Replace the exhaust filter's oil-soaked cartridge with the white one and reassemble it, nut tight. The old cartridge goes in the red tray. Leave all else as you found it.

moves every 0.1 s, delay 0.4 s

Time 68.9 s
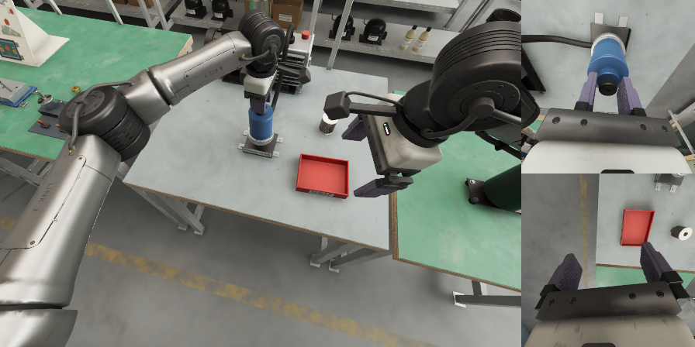C562 R541576297476597506498493600094e618555253 L501607362500600500458500409035e435570314

L500500500500554500500
L500500500500554500500
L500500500500551500465
L500500500500541500500
L500500500500526500500
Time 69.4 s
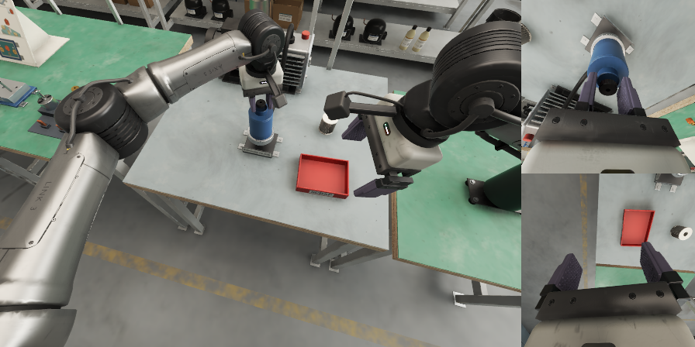C562 R541576297476597506498493600094e618555253 L501607362500600500401500489035e435568314

L500500500500499500500
L500500500500473500500
L500500500500457500500
L500500500500449500500
L500500500500447500500
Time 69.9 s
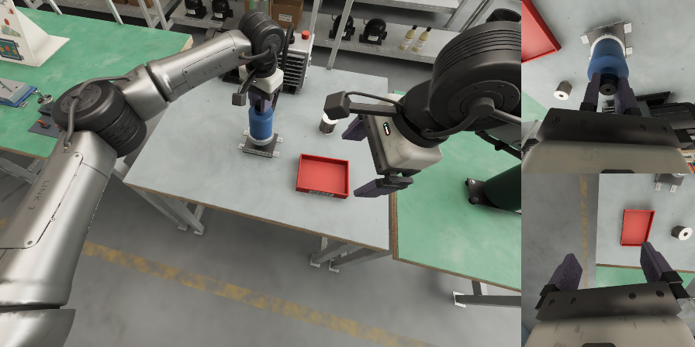C562 R541576297476597506498493600094e618555253 L501607362500600500424500565026e435567314

L500500500500447500500
L500500500500446500500e500507499
L500500500500446500500
L500500500500446500500
L500500500500446500500
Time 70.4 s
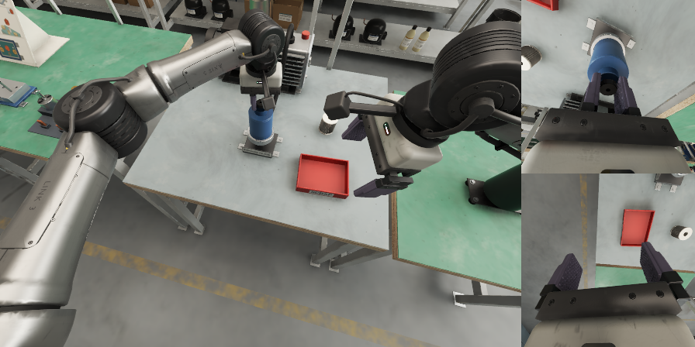C562 R541576297476597506498493600094e618555253 L501607362500600500400500494025e435568314

L500500500500446500500
L500500500500446500500
L500500500500446500500
L500500500500446500500
L500500500500447500500
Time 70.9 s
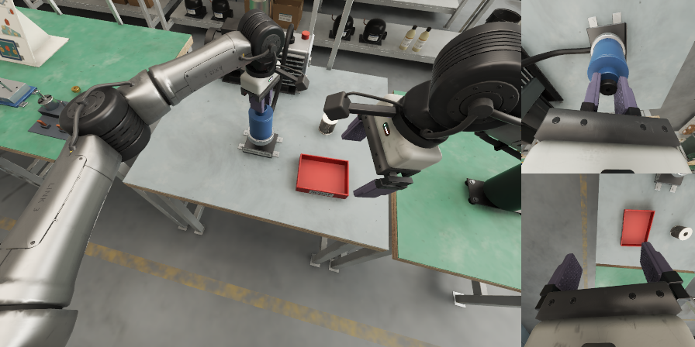C562 R541576297476597506498493600094e618555253 L501607362500600500454500411025e435570314

L500500500500447500500
L500500500500446500500
L500500500500446500500
L500500500500446500500
L500500500500446500500
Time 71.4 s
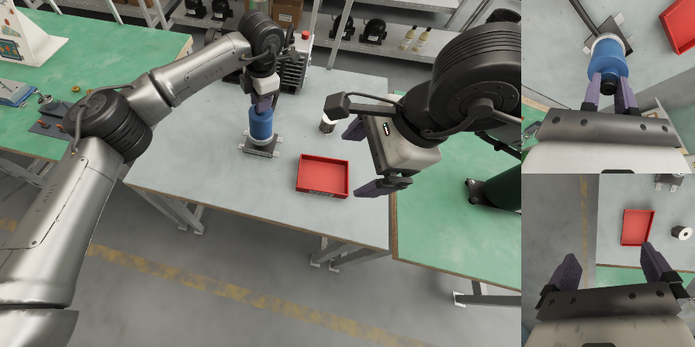C562 R541576297476597506498493600094e618555253 L501607362500600500552500414025e436572314

L500500500500447500500
L500500500500446500500
L500500500500446500500
L500500500500446500500e502507499
L500500500500446500500
